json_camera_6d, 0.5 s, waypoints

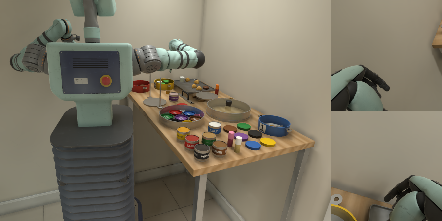R 34 -279 1708, -14 91 39, 8 -38 92, 27, tips 12 12 104, 12 67 105, 5 37 62. L -512 -297 1424, -2 92 39, -4 38 -92, 28, tips 13 -12 104, 13 -67 106, 6 -37 62. Base. Camera 503, 3 -92 -38
{"right": {"position": [0.034, -0.279, 1.708], "rotation": [-0.987, -0.162, 0.019, 0.080, -0.378, 0.923], "gripper": 0.027, "thumb": [0.012, 0.012, 0.104], "index": [0.012, 0.067, 0.105], "middle": [0.005, 0.037, 0.062]}, "left": {"position": [-0.512, -0.297, 1.424], "rotation": [0.999, 0.034, -0.026, -0.037, 0.385, -0.922], "gripper": 0.028, "thumb": [0.013, -0.012, 0.104], "index": [0.013, -0.067, 0.106], "middle": [0.006, -0.037, 0.062]}, "base": [0.000, 0.000, 0.000]}

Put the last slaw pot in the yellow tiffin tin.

{"right": {"position": [0.119, -0.267, 1.789], "rotation": [-0.802, -0.324, 0.502, 0.590, -0.300, 0.749], "gripper": 0.027, "thumb": [0.013, 0.013, 0.104], "index": [0.012, 0.067, 0.105], "middle": [0.006, 0.037, 0.061]}, "left": {"position": [-0.513, -0.297, 1.424], "rotation": [0.999, 0.034, -0.026, -0.037, 0.385, -0.922], "gripper": 0.028, "thumb": [0.013, -0.012, 0.104], "index": [0.013, -0.067, 0.106], "middle": [0.006, -0.037, 0.063]}, "base": [0.000, 0.000, 0.000]}
